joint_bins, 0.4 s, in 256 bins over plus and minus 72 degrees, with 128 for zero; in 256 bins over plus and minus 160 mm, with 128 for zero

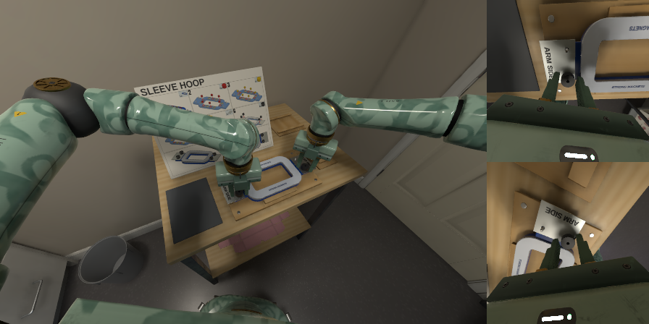R joints 106 31 -111 88 -108 86 -127, 540 -173 48, -1 0 -100, -39 -92 0, 32. L joints 102 20 -105 108 115 -91 129, 419 43 49, 0 0 -100, 24 -97 0, 32. Torso joints 291. Base. Head 5 48. Camera 163 7 474, 66 6 -75, 9 -100 0

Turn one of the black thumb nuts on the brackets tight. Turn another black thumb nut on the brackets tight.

129 127 126 128 130 127 103 73 131 127 124 128 128 132 152 73 128 128 128 128 128 128
